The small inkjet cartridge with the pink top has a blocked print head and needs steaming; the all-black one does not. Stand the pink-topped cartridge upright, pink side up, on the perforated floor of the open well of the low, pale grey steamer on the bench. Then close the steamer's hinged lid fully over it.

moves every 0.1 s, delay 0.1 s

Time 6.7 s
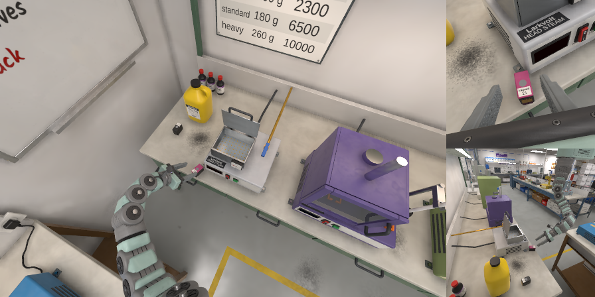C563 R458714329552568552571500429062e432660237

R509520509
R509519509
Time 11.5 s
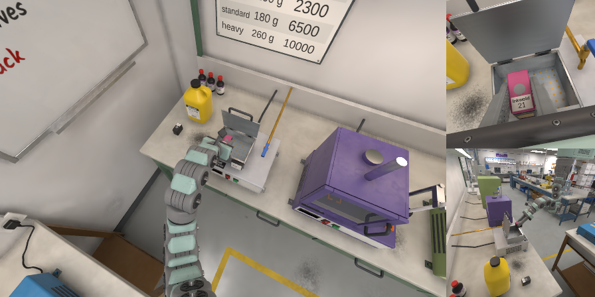C563 R505676349534569565589499455032e464654255

R519540522500499501500e542520504
R510546511e536522493
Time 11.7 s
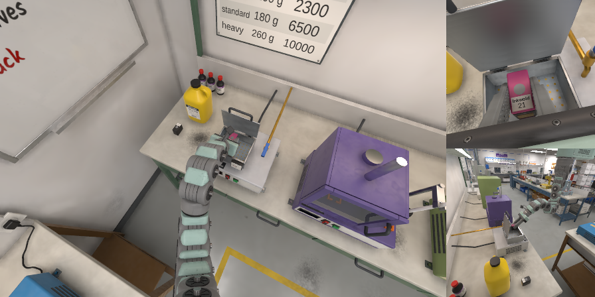C563 R510683355534569564589499455032e474657260

R503543503e527519488
R500534500e519514488
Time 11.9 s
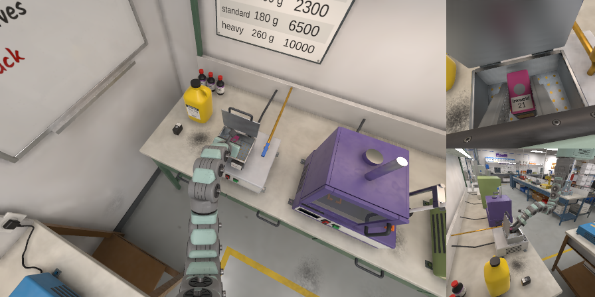C563 R512693357533569564589499455032e482661259

R499524500e510510492
R499516500501500500523e504506495
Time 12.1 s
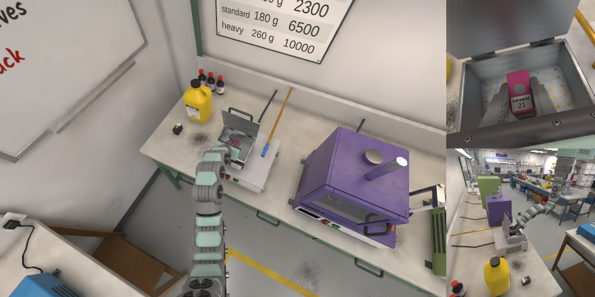C563 R512699357533569564589499455032e486664257

R499507501e501503497
R499503500e500501498
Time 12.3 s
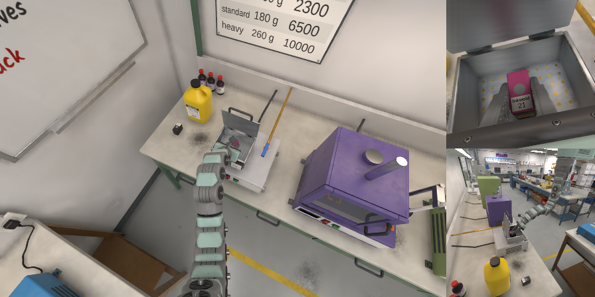C563 R512702357533568565589500455032e487666256

Re499501499
hold
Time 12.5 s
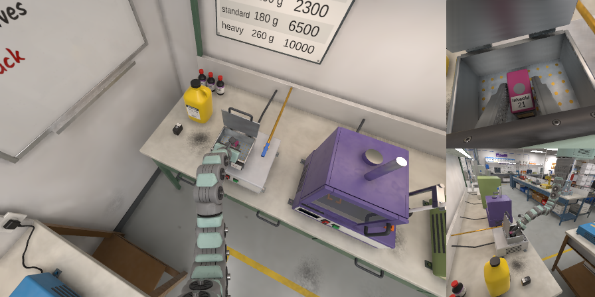C563 R512702357533568565589500455042e487666256

hold
hold
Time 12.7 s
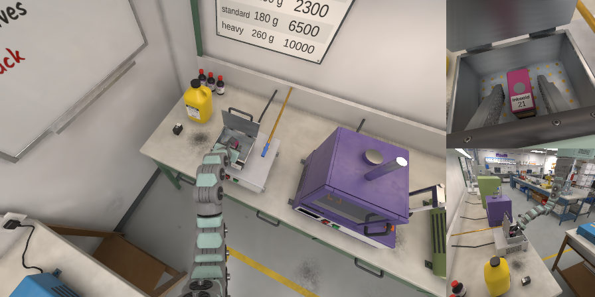C563 R512702357533568565589500455055e487666255

R500500500
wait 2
R499492497
R497481494
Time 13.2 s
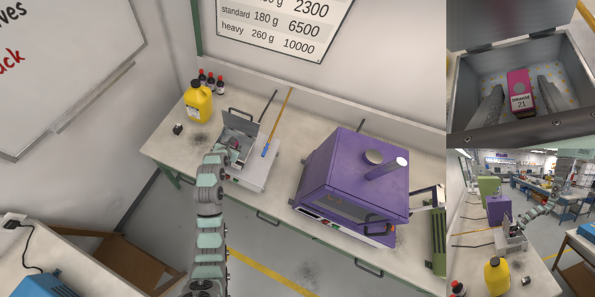C563 R512702357533568565589500455055e487666255

R495470491500500501500
R494462490501502502500e507487500
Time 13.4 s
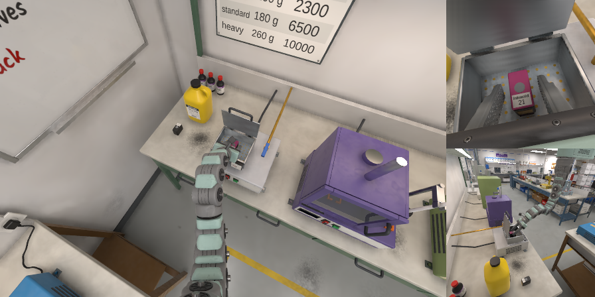C563 R511697355533568565589500455055e487665255

R495464491504507505500
R496468494506512508500
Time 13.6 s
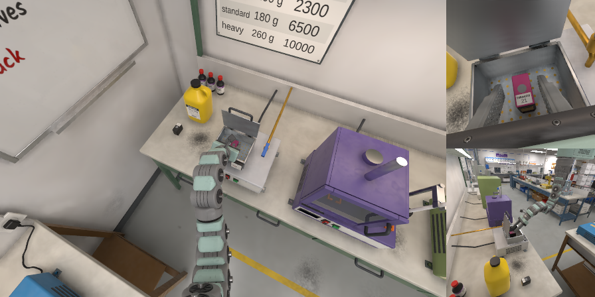C563 R510689353533568565588502453055e488663254

R497473496507515509500
R498474497507515510492
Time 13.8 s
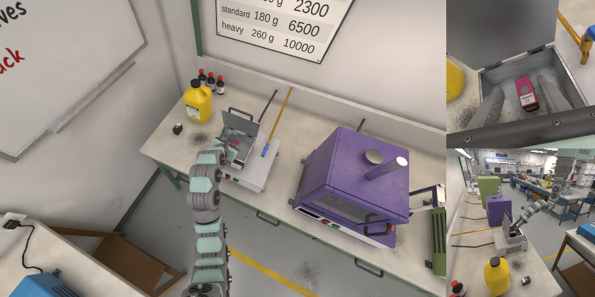C563 R509683351534567566583511446055e487661254

R498477498507515510500
R499478500507515510500
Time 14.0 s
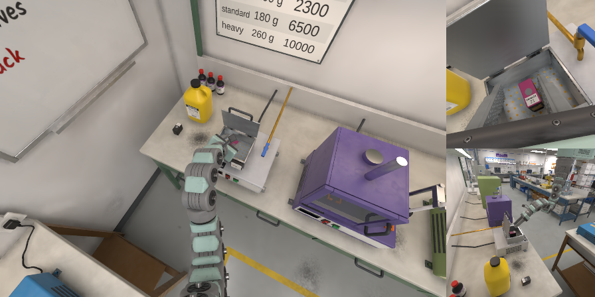C563 R509678350537566565576520438055e484659255

R499479500507515510500
R499480500507515510500
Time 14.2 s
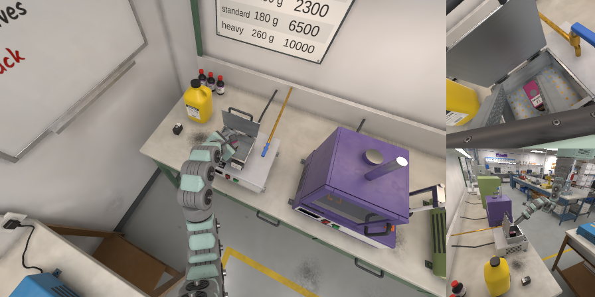C563 R509674350539566565567528431047e480657257

R499481501507515509500e481490510
R500481502507515509500
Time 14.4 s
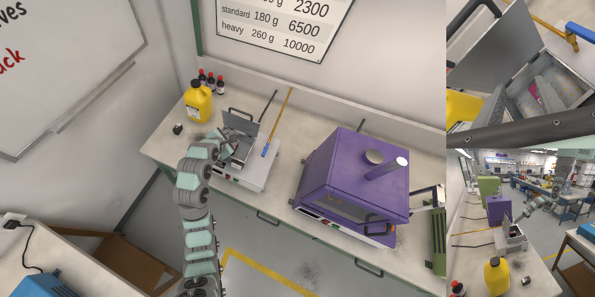C563 R508670350541565564557537426047e477655259

R500481502507515510500
R500481502507515510500
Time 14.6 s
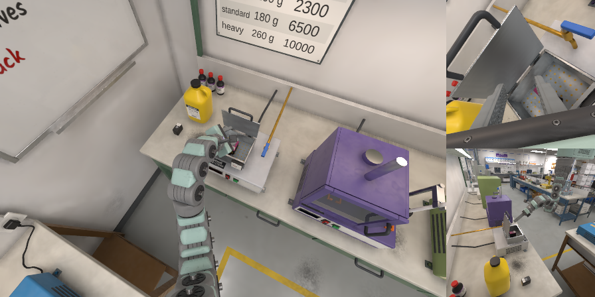C563 R508666351543565563545544423047e473653261

R500482503507514509500e480487513
R500482503507514509500e474484513
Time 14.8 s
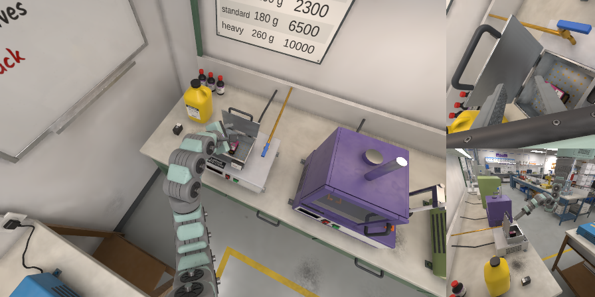C563 R508662351545565561533551421047e471650264

R500481504507515509500e473481514
R501481505507515510500e476480514
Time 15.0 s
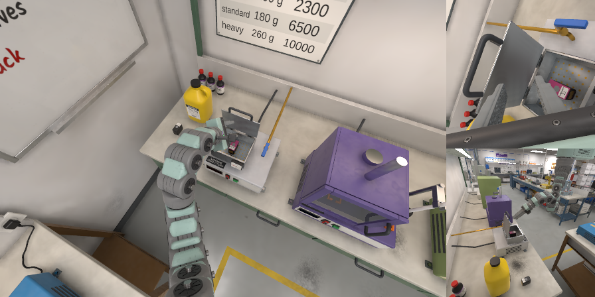C563 R508658352547565560521558421047e465647267

R501482504507514510500e483481514
R501481505507514509500e488481515
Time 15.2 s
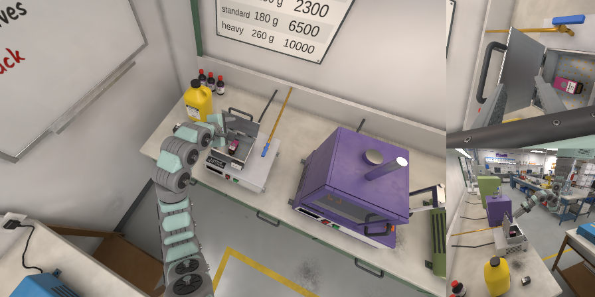C563 R509654353549565558508563423047e460643270

R501480507507515509500e487479516
R502480507507514510500e487476516
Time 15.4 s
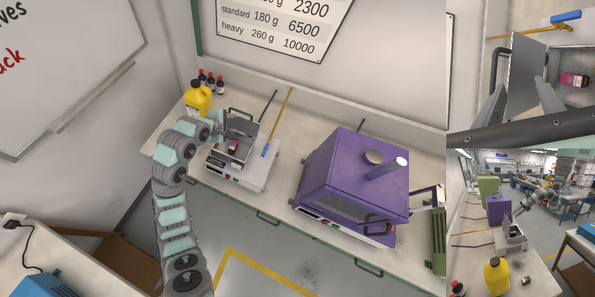C563 R509650354550565556496567426047e458639273

R503479508507513509500e491476517
R504480509506512508500e496478518
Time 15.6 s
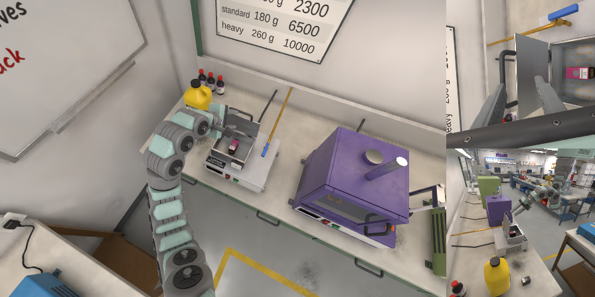C563 R509645356551566555483570431047e455634277

R503486508504509506500e498483514
R503489506503506504500e499487510
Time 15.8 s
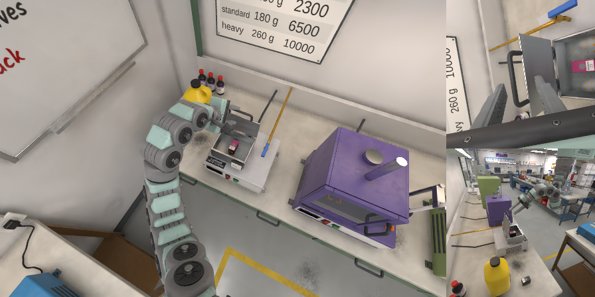C563 R510642358552567553474571435047e454629280

R502493504502503502500e499492505
R501498501
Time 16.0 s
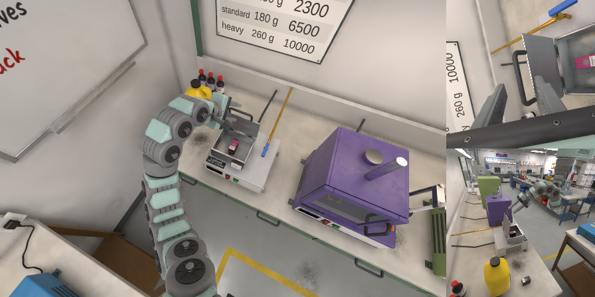C563 R510639359553567552470572438047e454626283

hold
hold
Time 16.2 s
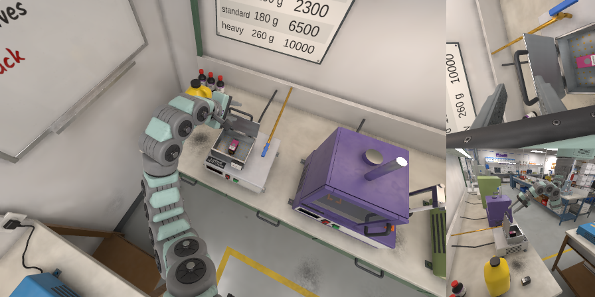C563 R511639359553567552469572438047e453625283

R502504503
R504508505
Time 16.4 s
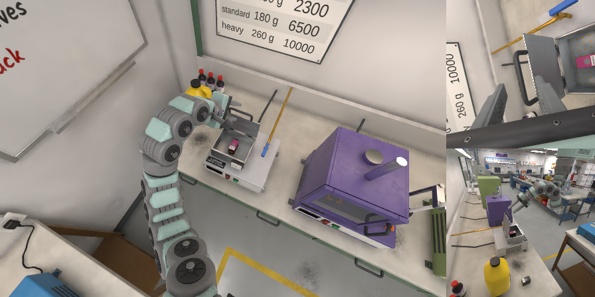C563 R511639359553567552470572438047e453625283

R506510506
R506510506
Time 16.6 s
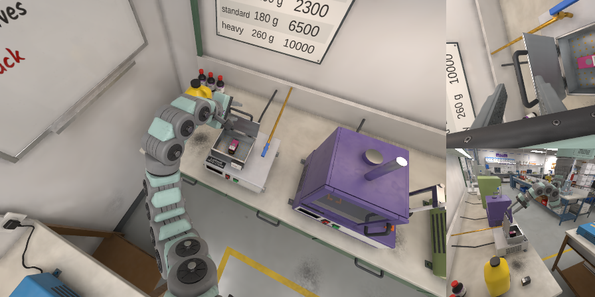C563 R512641360553567552469572438047e454626283

R506509507
R506508507
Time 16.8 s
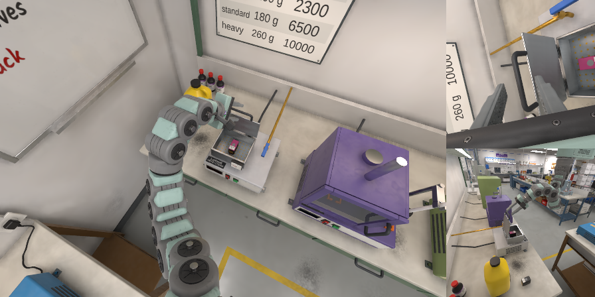C563 R513644362553567552469572438047e456627284

R507508507
R507508506500500500460
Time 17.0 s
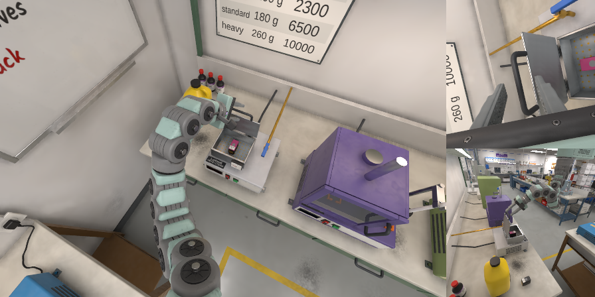C563 R515645363553567552470572438047e457628284

R506508506500500501460
R505507506500500501460
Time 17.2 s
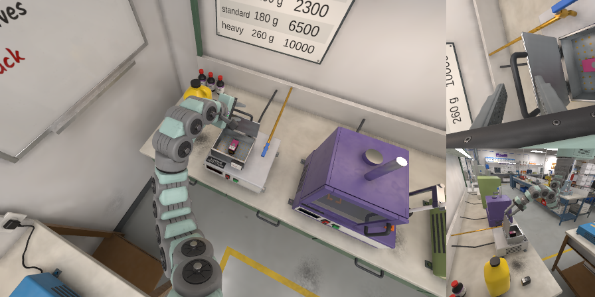C563 R516647365553567552469572438047e459629285

hold
R501502501
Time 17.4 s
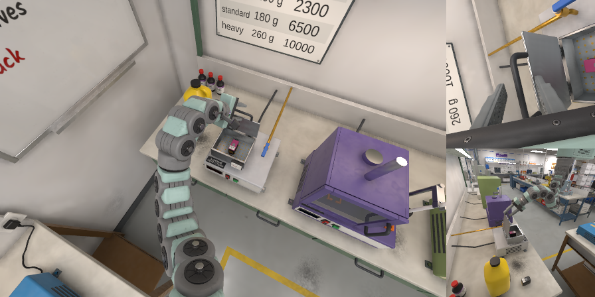C563 R517648366553568552469572438047e460629286

hold
hold
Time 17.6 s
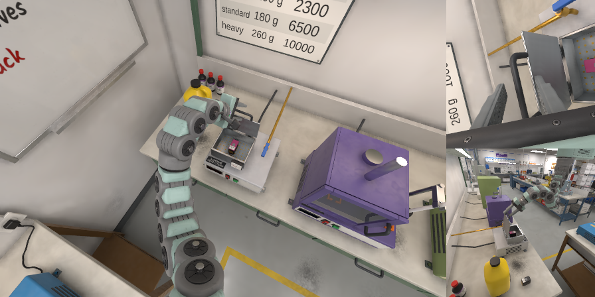C563 R517649366552568552469572438047e461629286

hold
R499500500500500500462
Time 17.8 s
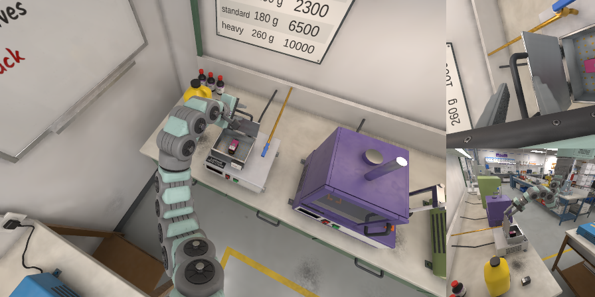C563 R517649366552568552469572438034e461629286

hold
R500500500
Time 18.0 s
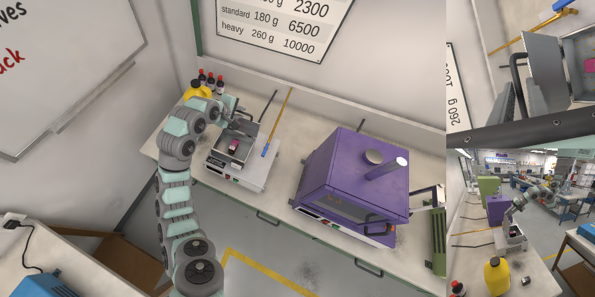C563 R517649366552568552469572438016e461629286

hold
hold
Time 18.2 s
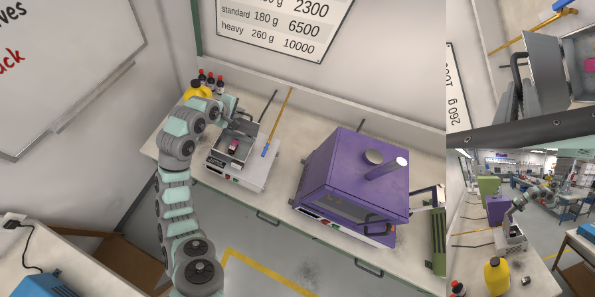C563 R517649366552568552469572438010e461629286

R498501494500499499500
R495502487
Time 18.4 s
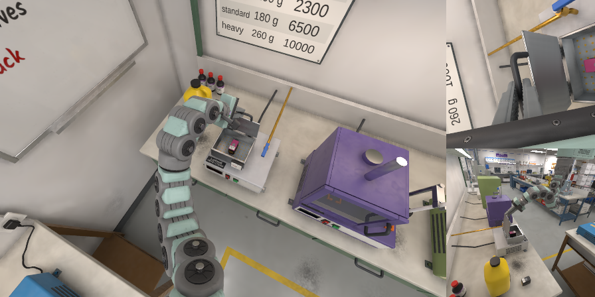C563 R517649366552568552469572438010e461629286

R492505479501500499500
R490508476
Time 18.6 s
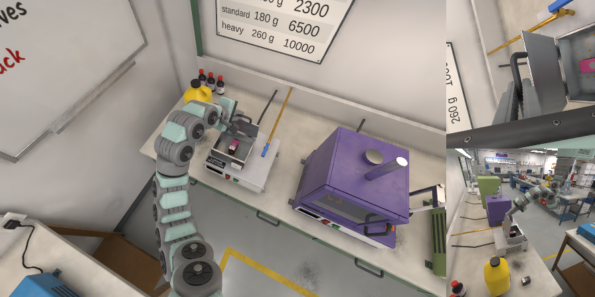C563 R515649362552567553469573439010e459631283

R488513471500500498500
R486518469
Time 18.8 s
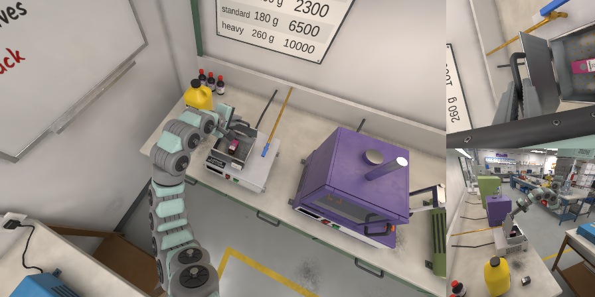C563 R513651357552566554470574440010e456634278

R486523468499500498500e483518466
R487526470499500498500
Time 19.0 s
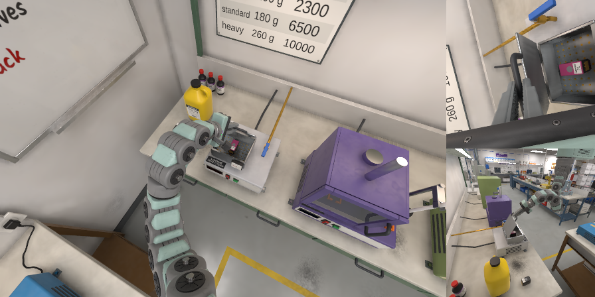C563 R509656350553565555470574440010e453638271

R488530473500500498500
R489534475
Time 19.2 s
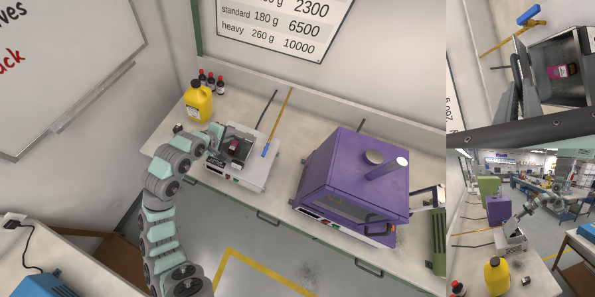C563 R506661344553564555471575441010e449642263

R491536478500500498500
R492538481
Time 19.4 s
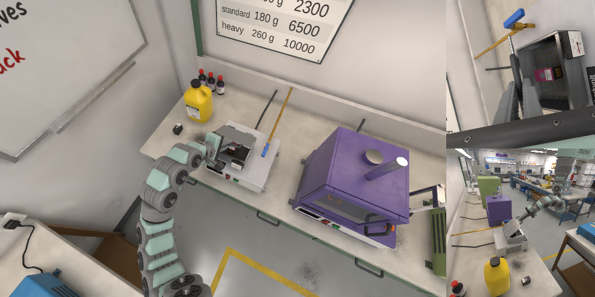C563 R504668339554564556471576441010e448647255

R494539485501500499500
R496538488e499516475
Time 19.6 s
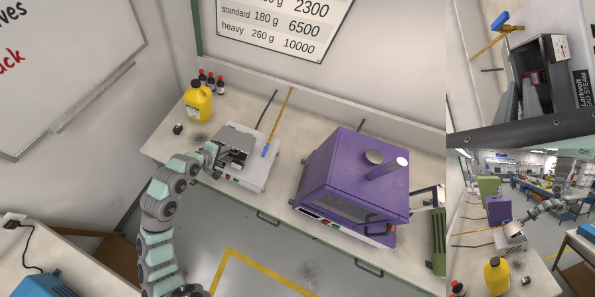C563 R502676335554563556472576442010e447651247

R497534492
R499529495500500499500
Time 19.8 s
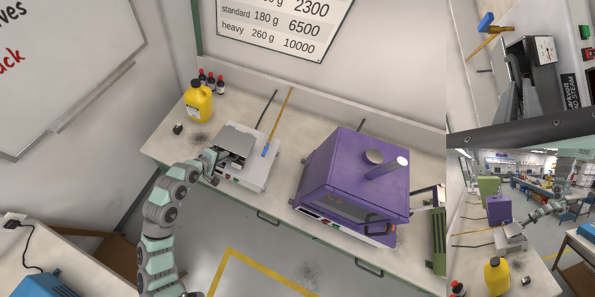C563 R501684333554561557472577443010e447655241

R500522497
R500516498
